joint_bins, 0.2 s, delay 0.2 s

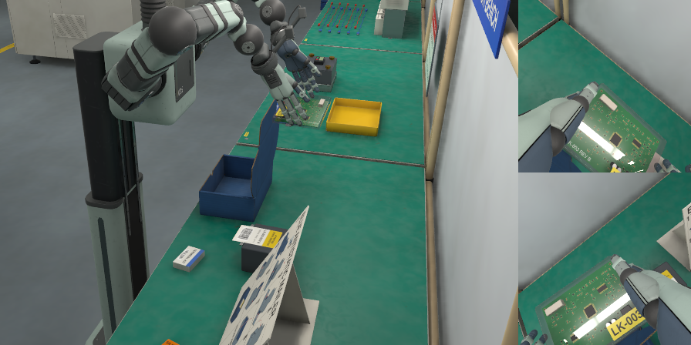R joints 137 38 76 130 57 -7 94, 435 -28 426, 26 85 -46, 42 -53 -73, 25, tips 47 87 63, 22 121 81, 4 129 86, -15 121 82. L joints 148 35 63 130 47 -9 96, 438 33 433, 28 -85 -46, -42 -53 74, 25, tips 47 -87 62, 23 -121 82, 3 -129 86, -15 -122 81. Torso joints 836. Base. Camera 670 -1417 940, -20 86 -47, 97 24 2

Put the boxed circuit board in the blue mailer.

128 128 128 128 128 128 128 67 128 128 128 128 128 128 128 129 127 128 129 127 128 128 128 128 128 128 128 74 128 128 128 128 128 128 128 128 128 128 128 128 128 122 131 128
